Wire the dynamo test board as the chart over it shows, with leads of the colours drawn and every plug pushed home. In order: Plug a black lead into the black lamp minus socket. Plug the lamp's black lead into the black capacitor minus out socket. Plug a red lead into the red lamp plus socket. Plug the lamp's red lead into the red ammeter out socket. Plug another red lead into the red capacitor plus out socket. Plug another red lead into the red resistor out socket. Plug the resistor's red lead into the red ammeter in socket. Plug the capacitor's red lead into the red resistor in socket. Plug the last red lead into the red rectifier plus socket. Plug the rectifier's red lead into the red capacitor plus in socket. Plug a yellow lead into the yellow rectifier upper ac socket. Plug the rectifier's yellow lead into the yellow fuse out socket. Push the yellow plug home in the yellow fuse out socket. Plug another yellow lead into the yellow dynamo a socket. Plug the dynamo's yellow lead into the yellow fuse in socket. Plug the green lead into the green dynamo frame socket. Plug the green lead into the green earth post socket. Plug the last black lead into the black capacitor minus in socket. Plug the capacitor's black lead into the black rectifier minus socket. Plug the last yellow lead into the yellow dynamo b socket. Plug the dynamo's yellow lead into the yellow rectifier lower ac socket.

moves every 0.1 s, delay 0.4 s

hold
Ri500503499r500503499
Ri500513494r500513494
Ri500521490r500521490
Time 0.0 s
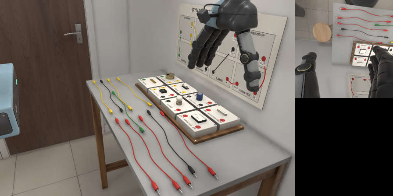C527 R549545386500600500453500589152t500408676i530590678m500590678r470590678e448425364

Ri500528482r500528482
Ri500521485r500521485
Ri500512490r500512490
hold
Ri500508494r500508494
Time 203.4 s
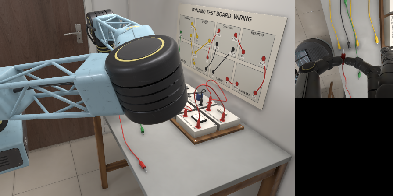C527 R464594457505599516599493513003t500484658i530607670m500511661r470609669e501531334

R484500542493520501500i500496503m500484491r500499500
R484500544493521502500t500511493i500495502m500484490r500495503
R484500546493522503500
R484500549493523503500i500496502m500483490r500493504e487500563
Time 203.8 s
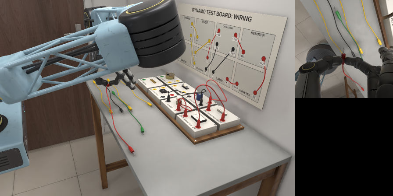C527 R457594475508600502598493484003t500484659i530603672m500511661r470610669e503519365

R487501549493525504500e487506559
R500501539493525505500i500498501r500495503
R517500525494524506500i500498501r500495502
R539500511495525507500
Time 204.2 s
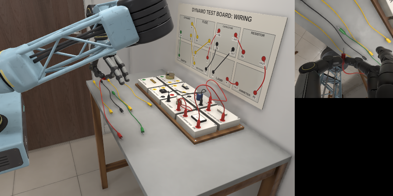C527 R450594494503599489588493454003t500484659i530597675m500511661r470607671e499514394

R555501503495527508500
R563502498495528509500r500496502e512519481
R563502497496527510500e512521481
R556504497497524509500e510519484
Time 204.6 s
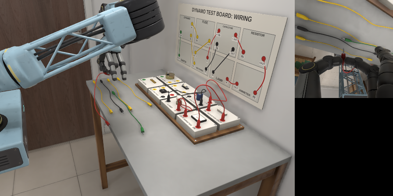C527 R450595508491598480569492428003t500484659i530595676m500511661r470601674e495517413

R546508497498520507500e508516488
R529521498499513504500e507519492
R515532499500507502500
R505533500
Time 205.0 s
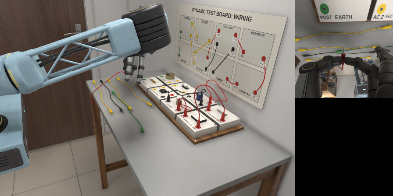C527 R479595509466592482531493405003t500484659i530595676m500511661r470596676e500524406

R501526500t500509494i500499500m500488493r500499500
R499515500500500499500m500486492
R499505500t500507496i500499501m500491495r500499500
Rt500506496m500492496
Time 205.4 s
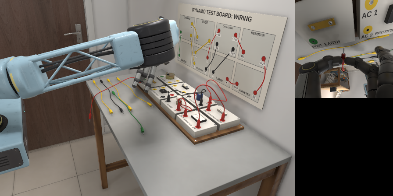C527 R490605509457589487515493401003t500484659i530595676m500511661r470595676e503533403

hold
hold
hold
hold
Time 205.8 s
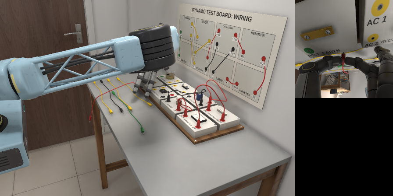C527 R490611509458590487514493401003t500484659i530594676m500511661r470594677e504536403

hold
hold
hold
hold
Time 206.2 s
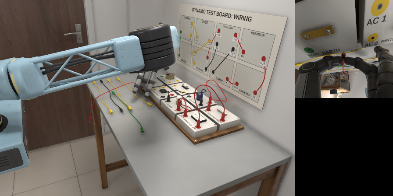C527 R490611509458590487514493401003t500484658i530594677m500511661r470594677e504536403

R500499500
R503496500
R506493500
R507491501500500498500
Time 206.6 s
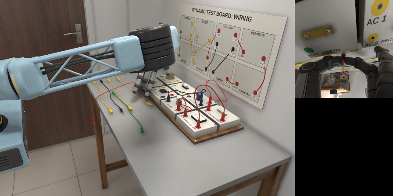C527 R490611509458590487514493401003t500484658i530594677m500511661r470594677e504536403

R507490501500499497500
R508491501500499497500
R510493501500500497500
R510494501500500497500
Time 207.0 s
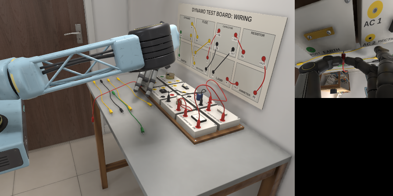C527 R491609509458590487514493401003t500484658i530594677m500511661r470594677e504535403

R509495501500500497500
R507498501501500497500
R506499501
R503497500500500499500
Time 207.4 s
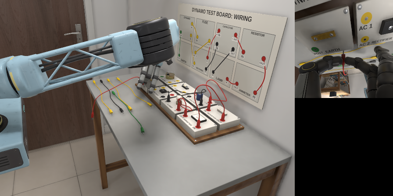C527 R495605509462592487515492401003t500485658i530594677m500511661r470594677e503532404

R501494500
R500486500
R501478499
R505473495500504500500
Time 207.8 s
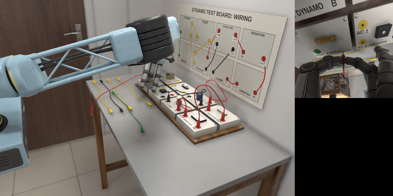C527 R498604510465593488515492401003t500485658i530594677m500511661r470594677e502530404

R511471490501509500500
R523473479502516500500
R532477471502524500500e505488454
R538485465502528500500i500501499m500490494r500501500
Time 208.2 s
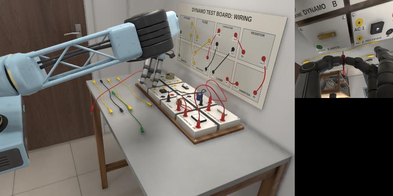C527 R498597509466593488514492401003t500485658i530594677m500511661r470594677e502527404

R539491464503529500500t500507497m500488493
R538494465503530500500t500508496m500487492
R537498466502529499500t500507497m500489494
R531503472502523499500t500508496m500488493
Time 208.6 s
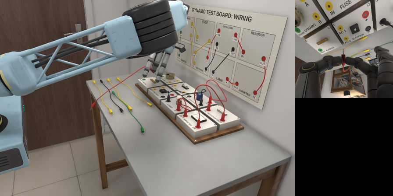C527 R509586500465594500485494401003t500485658i530594677m500511661r470594677e502521391

R519505482501515499500m500487492
R508503492t500509495m500487492
hold
hold
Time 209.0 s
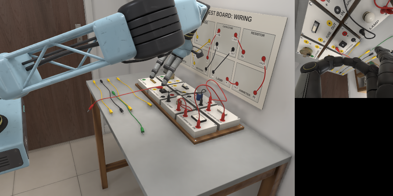C527 R526585486469593518445498417000t500488657i530595676m500506658r470595676e502516368

R500500500500500500500t500506497i500494502m500490495r500495502
Rt500502499i500491504m500496498r500492503
Rt500498500i500493503m500501500r500494502
Rt500497500i500502499m500503500r500503499
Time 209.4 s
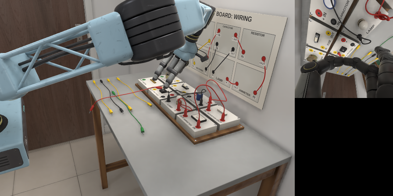C527 R529586482472593521438499422000t500489656i530595676m500506658r470595677e502515361

Rt500493501i500517492m500508501r500519491
Rt500491501i500523488m500512501r500521489
Rt500491501i500530482m500511501r500529482
Rt500495500i500522485r500521485
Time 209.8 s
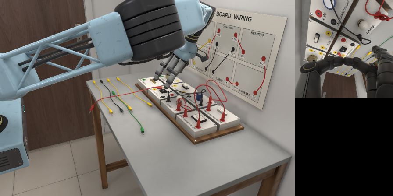C527 R530586482472593521437499422000t500488657i530588679m500507659r470589679e502515361

Ri500515488r500515488
Rm500501500r500505495
Rr500505496
Ri500502499m500499500
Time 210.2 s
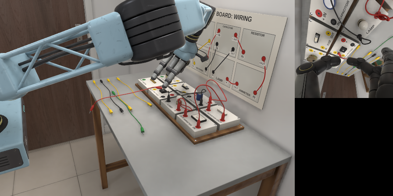C527 R529586482472593521437499422016t500479658i530614665m500518660r470615665e502515361

Rt500501501
hold
Rt500501500
Rt500499500m500501500
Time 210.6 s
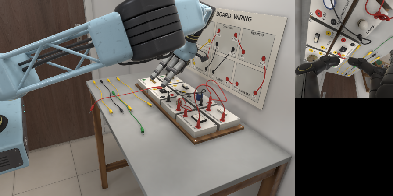C527 R529586482472593521437499422019t500478657i530624657m500520660r470621661e502515361

R500492500
R500481500
R498479502499500499500
R495485504497499497500
R491497510494498493500
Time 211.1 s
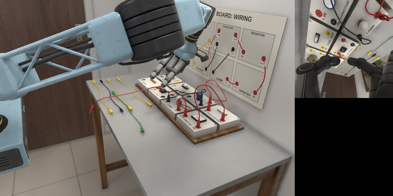C527 R529586482472593521437499422017t500478658i530625657m500519660r470623658e502515362

R486509516490498490500
R480521522487497486500
R477531527484496483500e492486550
R475534528483496481500e491491557
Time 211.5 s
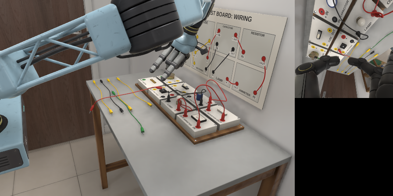C527 R529578483473594520438499422019t500477658i530625657m500520660r470623658e500511363

R476534527484496481500e488492560
R478530524486496483500
R484525516491497488500
R491518509495498493500
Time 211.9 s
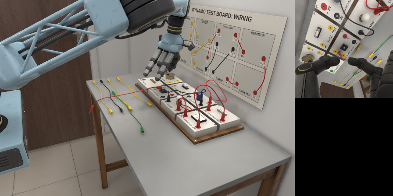C527 R521587492492600501441496419019t500477658i530625657m500520660r470623658e497504380

R497508502
hold
R500500500
hold
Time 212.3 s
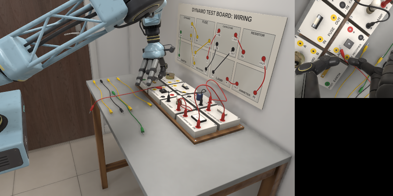C527 R513599501514598483444493417019t500477658i530625657m500520660r470623658e492502402

R501502499t500501500
R504508496500499500500
R507513495500498500500
R506514496
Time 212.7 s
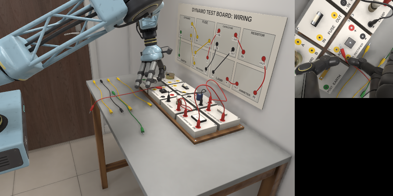C527 R512602502518596480445493417019t500477658i530625657m500520660r470623658e492502405

R504513497500499500500
R502511498
R501508499
R500504500
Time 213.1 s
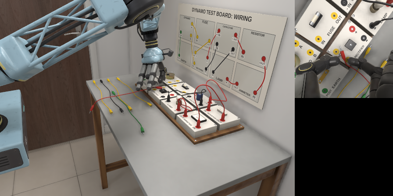C527 R514605501518596480446493416019t500478658i530625657m500520660r470623658e493504404

hold
Rt500499501
hold
R499501500t500501501m500497500r500501499
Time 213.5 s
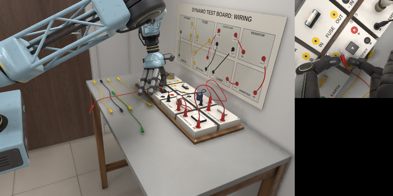C527 R515610500518596481447493416018t500479657i530625657m500520660r470623658e494506404

R499499500t500504501m500495500
R499497500m500495500
R500497499t500504500m500495500
Rt500504500m500495500r500502498
Rm500495500
Rt500504500m500495500
Rt500501499i500499501m500496498r500502498
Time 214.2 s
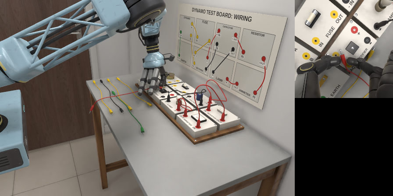C527 R515610500518596481447493416012t500481658i530625657m500517660r470623659e494505404

Rt500504496i500496503m500491494r500499501
Rt500508494i500492507m500486490r500495504
Ri500492507r500492506
Rt500511494i500492506m500485491r500491507
